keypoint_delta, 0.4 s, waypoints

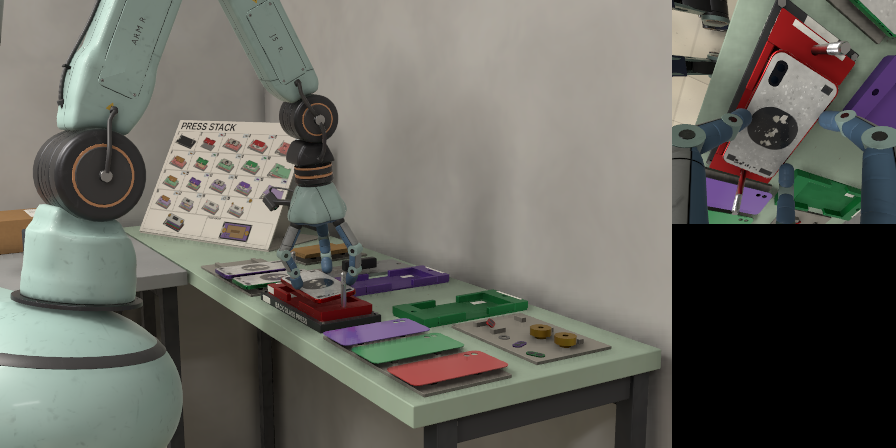R -25 314 1324, 7 99 8, 88 -10 46, 76, tips 0 -45 147, 38 26 147, -38 26 147. Base. Camera 374, 0 17 98, 100 2 0

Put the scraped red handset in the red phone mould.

R502507500511499505485503492t500515497i498492499m502492499 B500500500
